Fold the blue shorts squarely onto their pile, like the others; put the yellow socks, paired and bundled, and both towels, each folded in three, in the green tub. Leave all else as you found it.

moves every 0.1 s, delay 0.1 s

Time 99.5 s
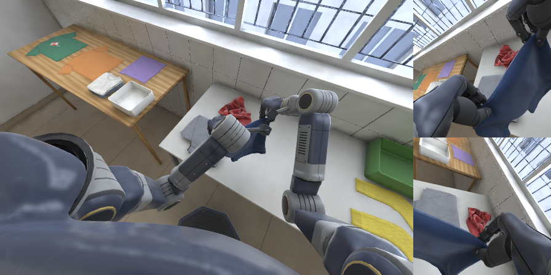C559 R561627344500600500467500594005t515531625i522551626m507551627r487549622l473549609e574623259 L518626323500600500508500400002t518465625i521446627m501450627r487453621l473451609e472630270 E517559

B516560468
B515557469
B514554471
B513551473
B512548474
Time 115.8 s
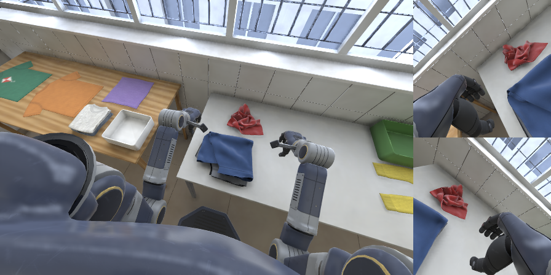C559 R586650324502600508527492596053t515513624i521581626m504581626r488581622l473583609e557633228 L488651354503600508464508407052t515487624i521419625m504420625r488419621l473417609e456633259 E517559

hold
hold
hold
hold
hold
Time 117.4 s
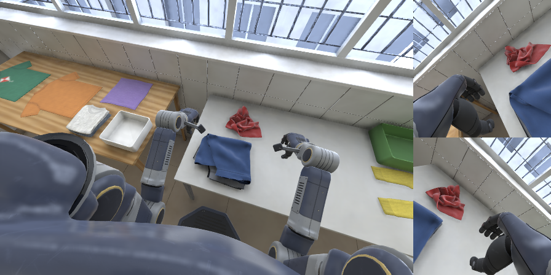C559 R588649323503600509527491596053t515513624i521580626m504581626r488581622l473583609e557633226 L487650354503600509465509407052t515487624i521419625m504420625r488419621l473417609e456633257 E517559

L505502503499500500500 B547472506
B543474505
B535479504
B524486503
B511494502
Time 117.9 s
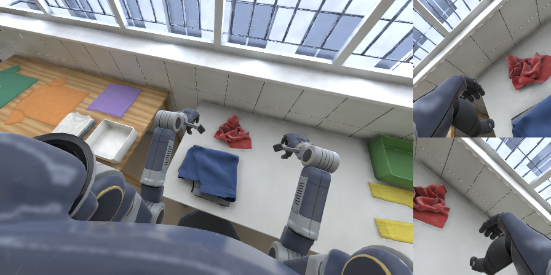C560 R586651321502600508527492596053t515513624i521581626m504581626r488581622l473583609e553632223 L485651351503600507465508407052t515487624i521419625m504420625r488419621l473417609e452632253 E517559

hold
hold
hold
L502500502
hold
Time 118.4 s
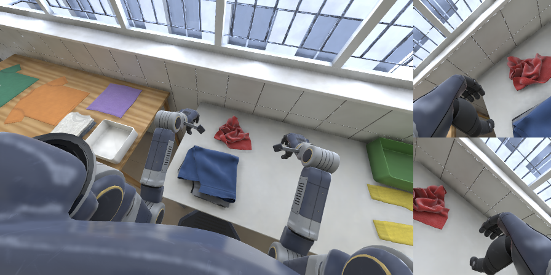C559 R587650322502600509527491596053t515513624i521581626m504581626r488581622l473583609e557633226 L487650353504600508465509407052t515487624i521419625m504420625r488419621l473417609e456633257 E517559

hold
hold
hold
hold
R497503503500497500500t500503500i500497500m500496500r500496500l500497500 L502504502500503500500t500497500i500503500m500504500r500503500l500504500
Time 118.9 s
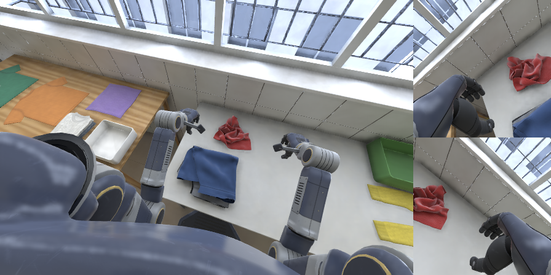C559 R587650322502600508527491596053t515513624i521581626m504581626r488581622l473583609e556633226 L486650353503600508465508407052t515487624i521419625m504420625r488419621l473417609e456633257 E517559

R495509509500493500500t500505500i500495500m500495500r500495500l500496500 L507509506501506500500t500495500i500505500m500505500r500505500l500505500
R492514515501490500500t500501500i500499500m500499500l500496500 L511515509501509499500t500499500i500500501m500501500
R490518518501487500500t500509499i500495499m500498499 L513519510501512499500t500491499i500504500m500502499
R489520518501486500500t500502500i500498500m500498500 L513521510502514499500t500498500i500502500m500501500
R489521518501486500500t500506500i500496500m500497500 L514521510502514499500t500493499i500505499m500503499
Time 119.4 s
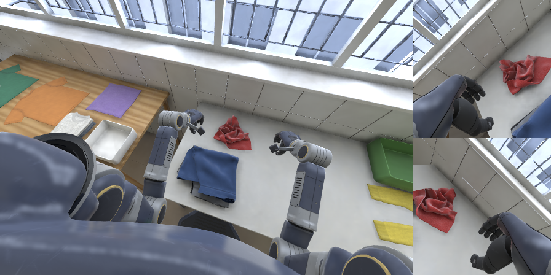C559 R583657329501600509510491599041t515520624i521575625m504577625r488576622l473578609e558633228 L491658357505600508450510414041t515480624i521424626m504424625r488424621l473422609e456633259 E517559

R489522518501485500500t500498500i500501500m500499500 L515522510502513499500t500502500i500501500m500501500
R489523517501485500500t500498500i500501500 L516522510502513499500
R489524517501486500500i500501500 L516523510502513499500
R489525517501486500500 L516524510502513499500i500499500
R490526516501486500500 L517524510501513499500
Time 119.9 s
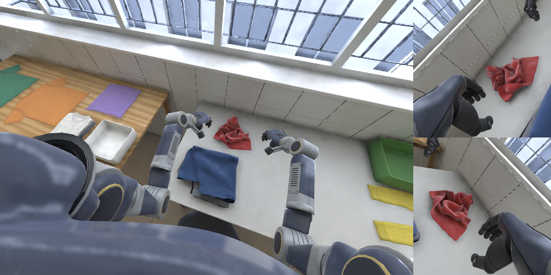C559 R577670340498600510482490598041t515519624i521575625m504575625r488576622l473578609e562632235 L500671363509599509430513430040t515481624i521425625m504425625r488424621l473422609e459632266 E517559

R490527516500486500500 L517525510500513499500
R489528516500486499500 L518525510501513500500
R489529516500486499500 L518526510501513500500
R490530515500486500500 L519527510500513500500
R490530514500486500500 L519526509500513500500
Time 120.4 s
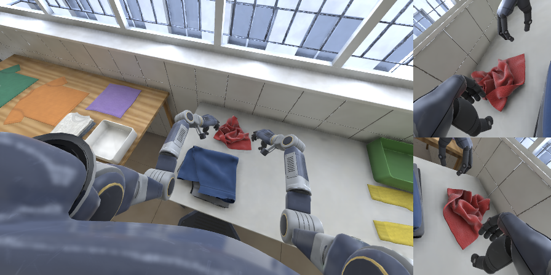C559 R571687349496600508456491589041t515519624i521575625m504575625r488576622l473578609e569629247 L510685369512599507415514450041t515481624i521425625m504425625r488424621l473422609e462629279 E517559

R492524511500489500500 L515521507501510500500
R495516507500493500500 L510514504501506500500
R497507502 L505506500500503499500
R498501499501499500500
hold
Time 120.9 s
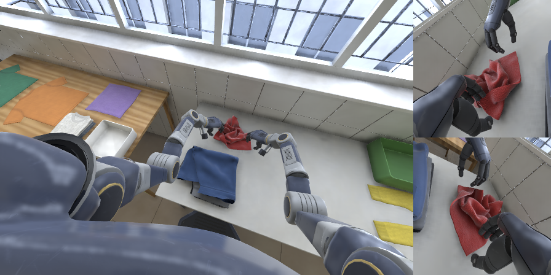C559 R568696353495600507444491582041t515519624i521575625m504575625r488576622l473578609e572623258 L517694371513599505409514462041t515481624i521425625m504425625r488424621l473422609e466623291 E517559

hold
R500499499
hold
R501499500 L500500501
L500500501
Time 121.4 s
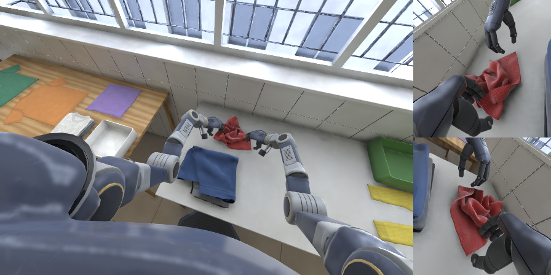C559 R568696353495600507443491582041t515519624i521575625m504575625r488576622l473578609e572623259 L517694372513599505409514462041t515481624i521425625m504425625r488424621l473422609e466623291 E517559

hold
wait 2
R500501499 L498502498r500505500l500504500
R500504500 L497505497t500492499i500505499m500502500
R499506500499500499500 L497508497t500498500i500503500m500503500r500502500
R499508499 L497510497t500493500i500504500m500502500r500501500
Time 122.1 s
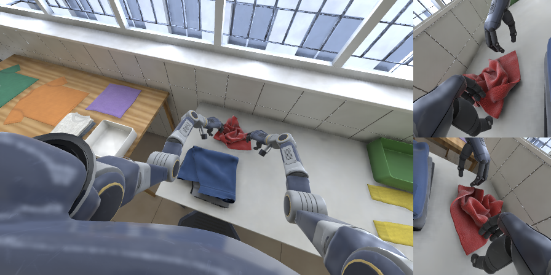C559 R568697354495600507443491582041t515519624i521575625m504575625r488576622l473578609e572623260 L516695372513599505409514462038t515480624i521426625m504426625r488428621l473425609e466623292 E517559

R500509499 L497511498t501483496i500509498m500505499
R500509499 L498511498t500498500i500501500m500501500
R500508500 L499511499t500506502
R500509499 L500511499t499510503m500499501
R500510499 L501511500501500499500t500505501
